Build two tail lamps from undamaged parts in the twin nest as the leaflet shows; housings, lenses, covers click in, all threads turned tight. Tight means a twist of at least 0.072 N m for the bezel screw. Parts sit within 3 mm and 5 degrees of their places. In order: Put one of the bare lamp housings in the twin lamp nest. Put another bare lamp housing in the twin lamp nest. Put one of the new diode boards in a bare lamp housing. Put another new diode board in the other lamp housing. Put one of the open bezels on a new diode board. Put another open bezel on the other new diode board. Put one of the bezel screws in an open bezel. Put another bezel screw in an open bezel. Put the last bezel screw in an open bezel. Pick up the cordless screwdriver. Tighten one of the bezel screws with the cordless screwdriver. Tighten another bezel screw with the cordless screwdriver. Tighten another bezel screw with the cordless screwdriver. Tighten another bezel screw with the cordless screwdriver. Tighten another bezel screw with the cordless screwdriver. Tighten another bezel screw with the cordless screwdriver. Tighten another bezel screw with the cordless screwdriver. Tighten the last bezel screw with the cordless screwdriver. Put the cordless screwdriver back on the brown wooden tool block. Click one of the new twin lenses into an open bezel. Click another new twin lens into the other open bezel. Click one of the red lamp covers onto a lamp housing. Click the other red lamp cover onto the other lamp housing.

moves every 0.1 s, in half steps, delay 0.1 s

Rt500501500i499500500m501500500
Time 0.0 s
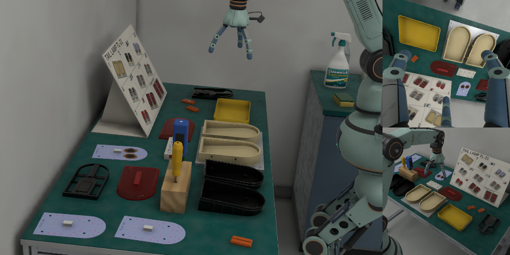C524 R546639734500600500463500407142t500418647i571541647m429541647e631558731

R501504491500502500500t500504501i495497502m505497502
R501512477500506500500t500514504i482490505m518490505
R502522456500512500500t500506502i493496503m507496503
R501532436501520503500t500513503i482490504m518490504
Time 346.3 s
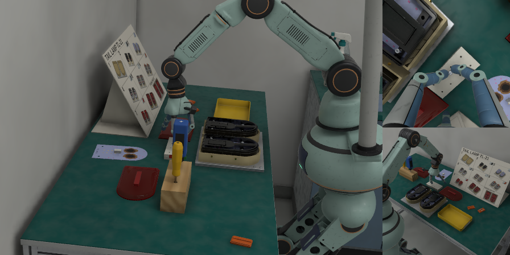C524 R504707686517597484402515487074t500497644i517510648m403556627e555585691

R502504497487488498500
R502504497488490500500
R501502498488492500500
R501502498489492498500
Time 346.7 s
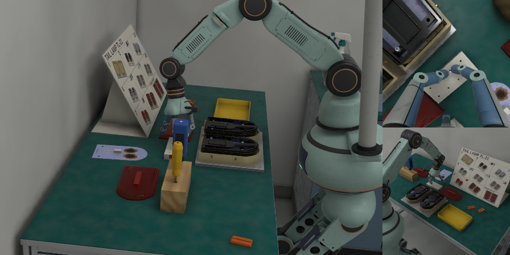C524 R504707685520595477404514478074t500497644i517510648m403556627e554587693

R501502498494496498500
hold
hold
R500504500
R500510500
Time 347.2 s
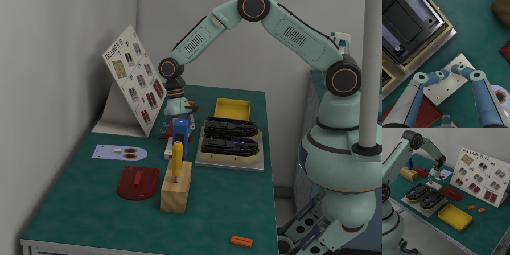C524 R504708685521595475404515475074t500497644i517510648m403556627e554588693

R497512501
R497510501
R500508500
R500506500
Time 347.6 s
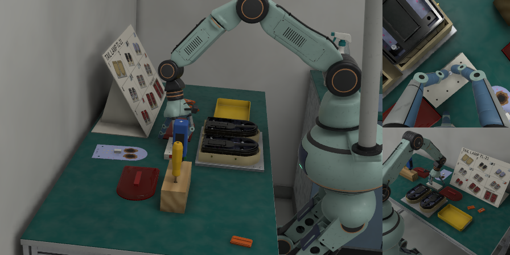C524 R504710685521595475404515475074t500497644i517510648m403556627e553590694

R500504500
R500504500
hold
R500504500
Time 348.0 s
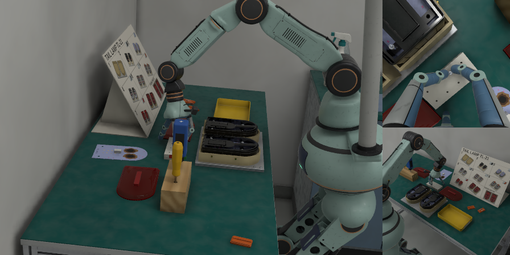C524 R504711685521595475404515475074t500497644i517510648m403556627e552590694

hold
hold
hold
hold
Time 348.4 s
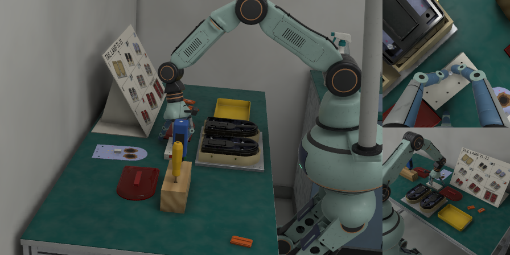C524 R504711685521595475404515475074t500497644i517510648m403556627e552590694

R499500502
R498500503
hold
hold
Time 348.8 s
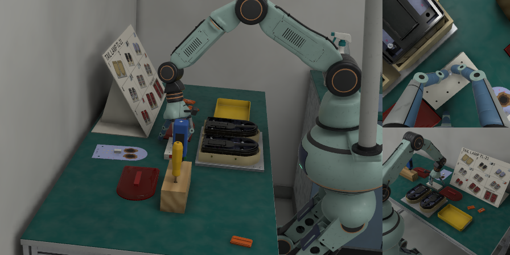C524 R504711686521595475404515475074t500497644i517510648m403556627e552591694

hold
hold
R500498500
R500496500
R499496502
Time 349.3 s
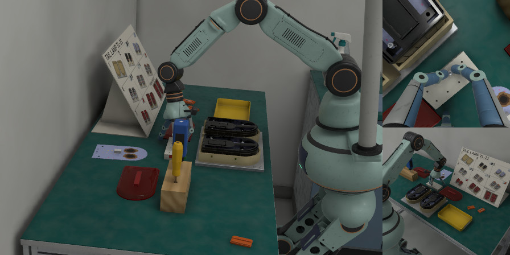C524 R504711686521595475404515475074t500497644i517510648m403556627e552590694

R499496502
R497498501
R497498501
R497500501
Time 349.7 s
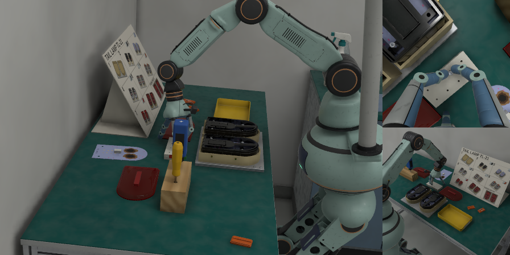C524 R503710686521595475404515476074t500497644i517510648m403556627e552590694

R499502502
hold
hold
hold
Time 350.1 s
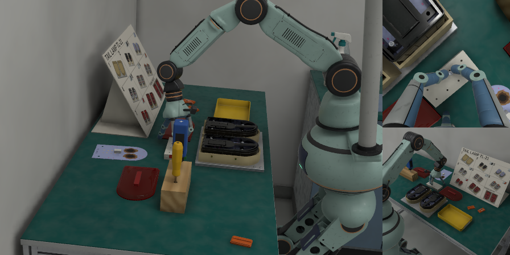C524 R503711686521595475404515476074t500497644i517510648m403556627e552591694

R501500498
hold
R501500498
R503502499
R500504500
R500504500
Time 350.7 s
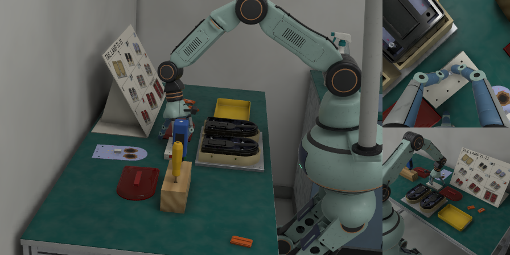C524 R503711686521595475404514475074t500497644i517510648m403556627e552591694

R500504500
hold
R500502500
R500504500
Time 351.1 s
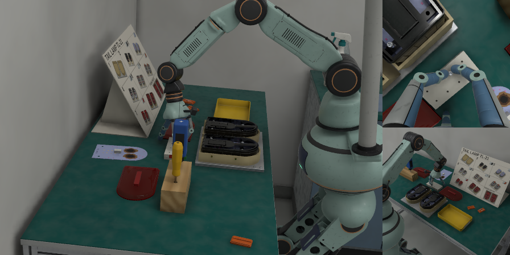C524 R503712686521595475404515476074t500497644i517510648m403556627e552591694

hold
hold
hold
hold
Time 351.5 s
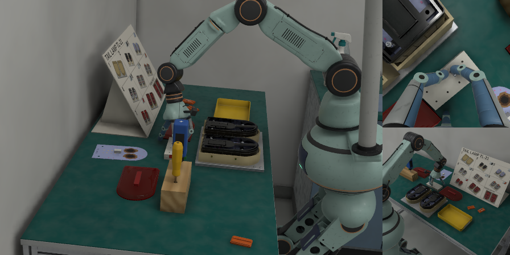C524 R504712686521595475404515476073t500497644i516509648m403556627e552591694

hold
hold
hold
hold
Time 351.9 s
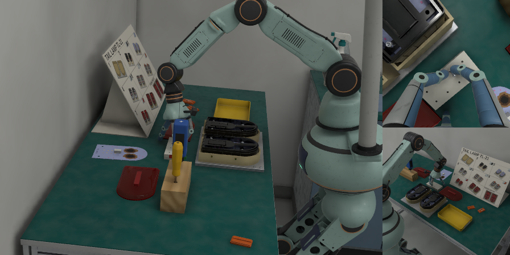C524 R504712686521595475404515475073t500497644i516509648m403556627e552591694

hold
R500494500500498500500m500500499
R500490500501496503500
R496490499501488510500
R493494500502478516500
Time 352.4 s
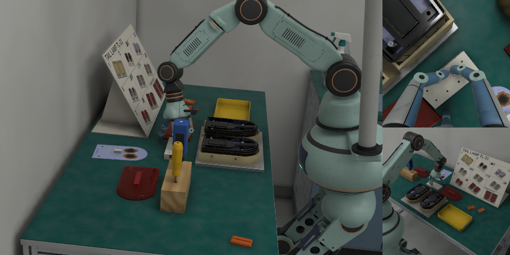C524 R503711686520595476405513473072t500497644i516509648m404555628e553589694

R488494500505466522500
R486494500506456528500
R487496501506458528500
R490496501506466523500
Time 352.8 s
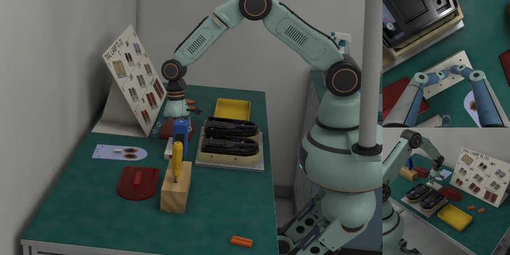C524 R500710686508598482414498448071t500497644i516509648m405555629e556585692

R493496500506476513500
R496498499503486507500
R498500499502494504500
R500500500
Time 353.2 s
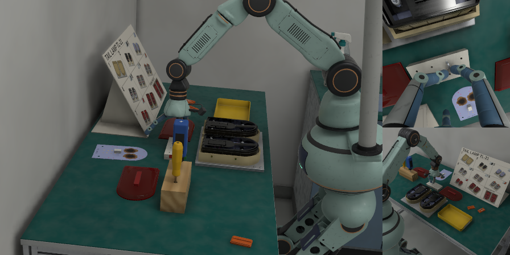C524 R499709686501599486424492435071t500497644i516509648m405555629e557583691

hold
R500500500500500500500
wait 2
Rt500499501i505503499
hold
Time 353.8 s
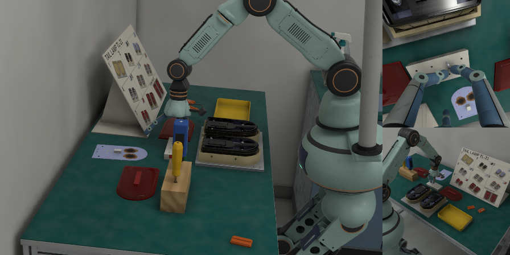C524 R499709686501599486424492435072t500497644i517509648m405555629e557583690

Rt500499501i505503499
hold
hold
hold
hold
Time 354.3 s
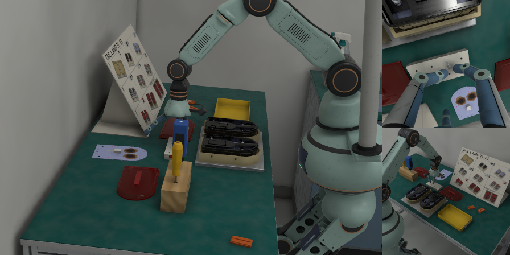C524 R499709686501599486424492435076t500496645i521512647m405555629e557583690

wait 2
R499506502t500499500m499500499
R499510502
R500512500
R500510500m500501499
R500508500
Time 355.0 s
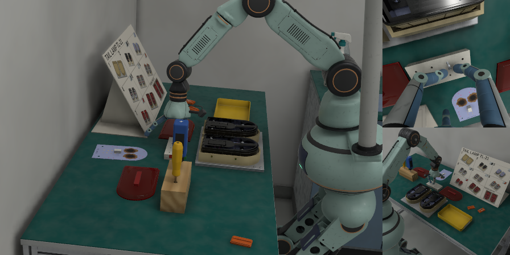C524 R499711686501599486424492435076t500495645i521512647m406554630e556584691

R500506500m500501499
Rm499500499
R500502500m499500499
Rm499500499
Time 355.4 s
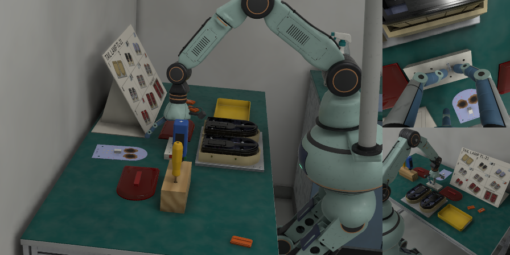C524 R499712686501599486424492435075t500495645i521512647m408553631e556585691

hold
Rm499500499
Rm499500499
hold
Rm499501499
Rm500501500
R499502497504500501500
R499502497506500502500m499501499
R499502497504500501500t500501500
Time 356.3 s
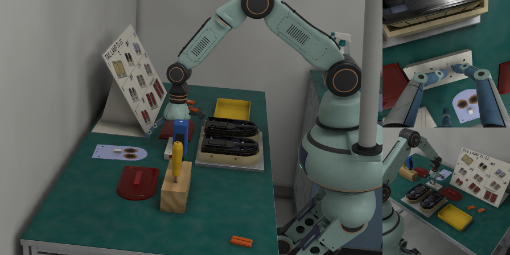C524 R499712686501599488424493435074t500495645i521512647m408553632e556585690

hold
hold
Ri499500500
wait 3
Ri499499500
hold
hold
Ri499500500
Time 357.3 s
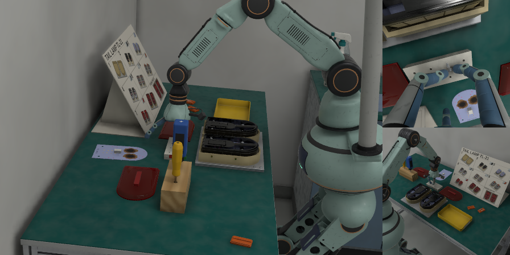C524 R499712686501599489424494435072t500496644i519511647m408553631e556585689

Ri499500500
hold
hold
R500500500i499499500
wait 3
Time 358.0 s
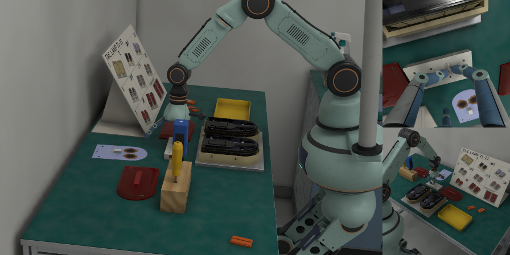C524 R499712686501599489424494435072t500496644i518511647m408553631e556585689

Ri499500500
hold
hold
Ri499499500
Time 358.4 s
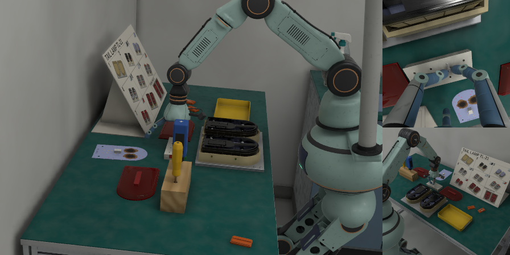C524 R499712686501599489424494435071t500496644i518511647m408553631e556585689

hold
hold
hold
Ri499499500
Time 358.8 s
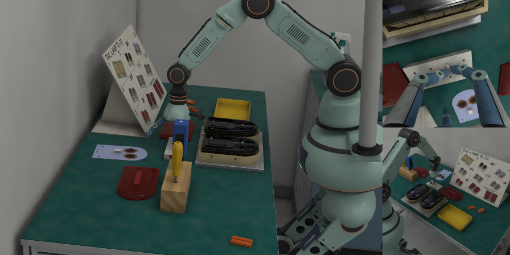C524 R499712686501599489424494435071t500496644i517510647m408553631e556585689

hold
hold
hold
hold
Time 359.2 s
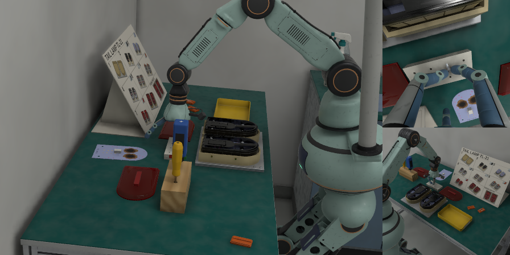C524 R499712686501599489424494435071t500496644i517510647m408553631e556585689

R499498502500496500500
R499498502500494500500
R498500503500488500500i499500500
R497500505500482500500i499500500
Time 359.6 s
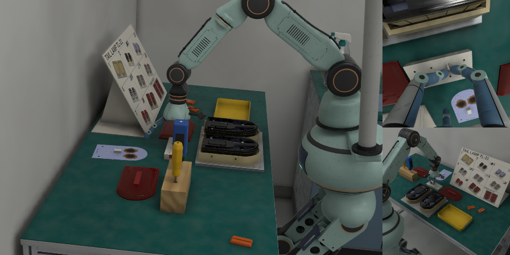C524 R498712686501599489428494431070t500496645i516509647m408553631e556585690

R496500507500476500500
R494500506500472500500
R493500507500466500500i499499500
R493500507500462500500
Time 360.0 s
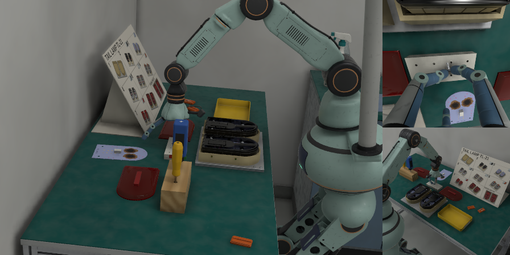C524 R497712688504599490444493417070t500496645i516509647m408553631e555586690

R492500509500458500500
R492500509500454500500
R492502509500452500500i499500500
R492500509500450500500
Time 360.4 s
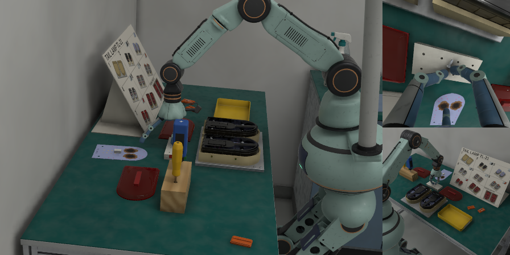C524 R495712690507599491475493403069t500496645i515509647m408553631e553589691

R491500511502450501500
R492500509502452501500i499499500
R493500507500452500500
R495500508500454500500
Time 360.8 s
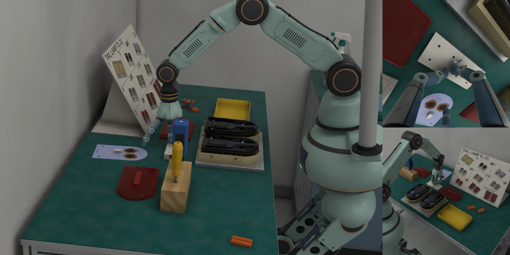C524 R494712692509599494513493401068t500496645i514508647m408553631e552591691

R495500508500458500500
R495500508500460500500i499500500
R496500507500464500500
R497500505500470500500
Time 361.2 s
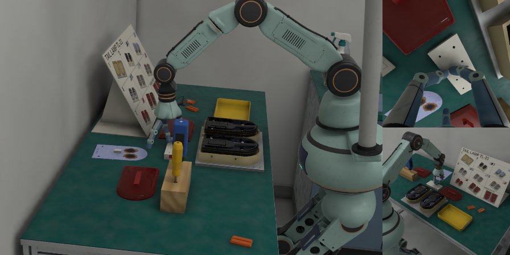C524 R493712693511599497542493409068t500496645i513508647m408553631e551592691

R498500503500474500500i499499500
R498500503500478500500
R499500502502486501500
R499502502502492501500
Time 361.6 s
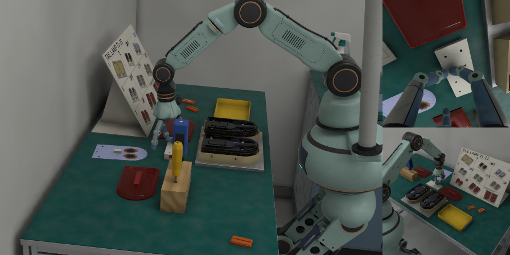C524 R492712694511599499556493417067t500496645i512507647m408553631e551592690

Ri499500500
R500500500
hold
Ri499499500
R500498500i498499500m494503496
R500488500
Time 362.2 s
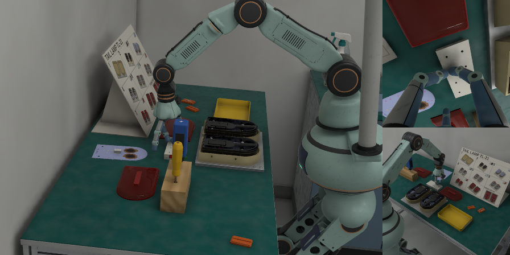C524 R492712694511599500557494418068t500496645i511507647m406554630e551592690

R500476500500504500500i499499500
R503466499502518501500
R507462497503536502500
R510472495503550502500
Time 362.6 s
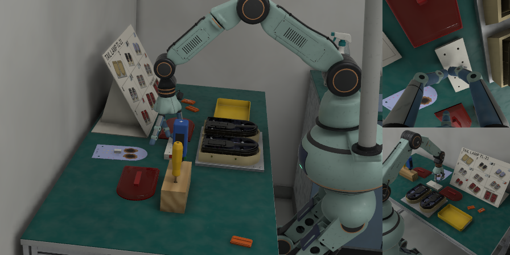C524 R493706694509600500545495411070t500496645i511506647m403556628e554587690

R510482495503556502500
R510488495506560502500
R512492493506560502500
R512492493505560503500
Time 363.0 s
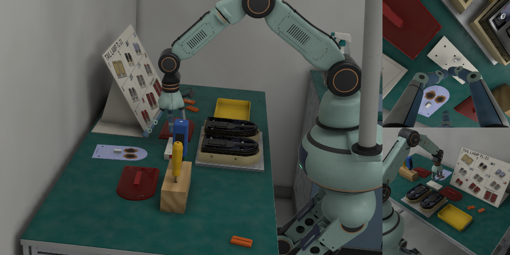C524 R495703693507600500503500400070t500496645i511506647m403556628e557583689

R510492495502558504500
R510492495502560504500
R509492494503560502500
R512492493503560502500
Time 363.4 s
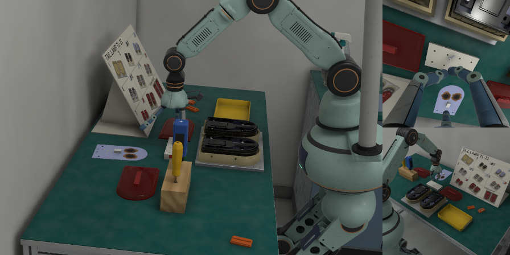C524 R497701692504600500458502409070t500496645i511506647m403556628e559580689

R510492495502558504500
R510492495501558503500
R510492495501556503500
R509494497501550503500
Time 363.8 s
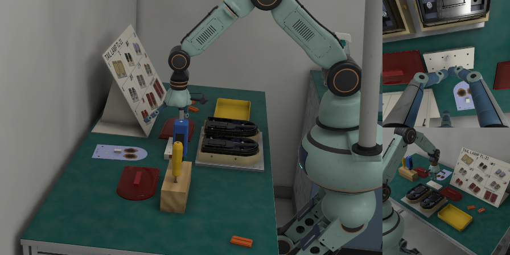C524 R500699690502600500424501435070t500496645i511506647m403556628e562577688

R507494497501540503500
R506498499500526500500
R503498499500514500500
R500500500500508500500
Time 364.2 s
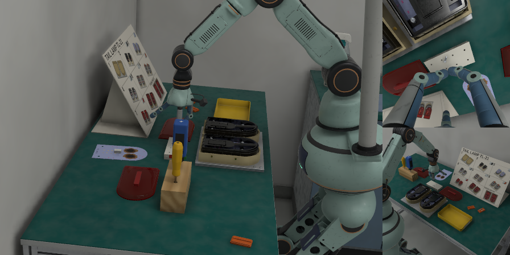C524 R501698690501600500411501454070t500496645i511506647m403556628e563575688

hold
R500500500
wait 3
Rt500489505i508505503m503499502
Rt500464509i528516506m511494509
